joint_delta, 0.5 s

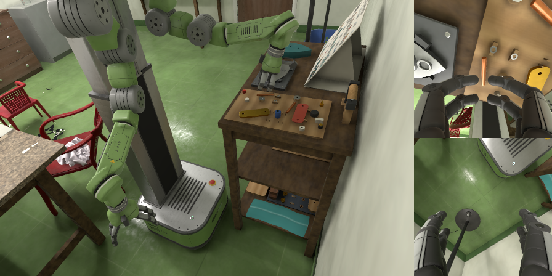R joints 68 -38 45 74 150 98 29, 175 -430 700, 0 0 -100, 60 80 0, 126, tips 18 -74 147, 18 74 147, -18 74 147, -18 -74 147. L joints 6 -24 88 35 119 152 -142, 421 221 906, -25 -8 -96, 29 -96 0, 14, tips 18 15 130, 18 -15 130, -18 -15 130, -18 15 130. Torso joints 742. Base. Camera 692 -651 1483, -42 61 -67, 88 45 -14

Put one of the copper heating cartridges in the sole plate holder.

Rt500500500i500500500m500500500r500500500 L498505433550539454544501t500500500i500500500m500500500r500500500 B500500500
